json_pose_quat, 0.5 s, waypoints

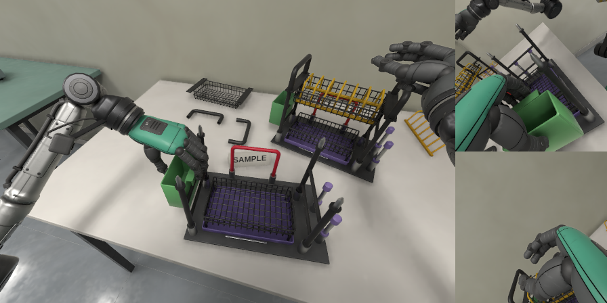R 537 -293 362, 88 48 -6, 48 -86 17, 25, tips 15 27 124, 23 67 125, 6 67 125, -10 40 66, -22 39 59. L 428 96 161, -2 -22 -97, 20 95 -22, 60, tips 15 -8 125, 21 -82 125, 4 -83 125, -12 -83 121, -28 -83 109. Base. Head 0 34. Camera 167 0 486, 71 0 -71, 0 -100 0
{"right": {"position": [0.537, -0.293, 0.362], "rotation": [0.112, -0.687, -0.238, -0.678], "gripper": 0.025, "thumb": [0.015, 0.027, 0.124], "index": [0.023, 0.067, 0.125], "middle": [0.006, 0.067, 0.125], "ring": [-0.010, 0.040, 0.066], "little": [-0.022, 0.039, 0.059]}, "left": {"position": [0.428, 0.096, 0.161], "rotation": [0.002, 0.100, 0.989, -0.113], "gripper": 0.060, "thumb": [0.015, -0.008, 0.125], "index": [0.021, -0.082, 0.125], "middle": [0.004, -0.083, 0.125], "ring": [-0.012, -0.083, 0.121], "little": [-0.028, -0.083, 0.109]}, "base": [0.000, 0.000, 0.000], "head": [0.000, 0.601]}

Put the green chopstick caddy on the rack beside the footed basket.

{"right": {"position": [0.536, -0.293, 0.362], "index": [0.023, 0.066, 0.125], "little": [-0.021, 0.039, 0.059]}, "left": {"position": [0.428, 0.096, 0.156], "rotation": [0.002, 0.099, 0.989, -0.113], "gripper": 0.045, "thumb": [0.014, -0.023, 0.124], "index": [0.021, -0.075, 0.124], "middle": [0.004, -0.080, 0.125], "ring": [-0.013, -0.080, 0.122]}, "head": [-0.001, 0.601]}
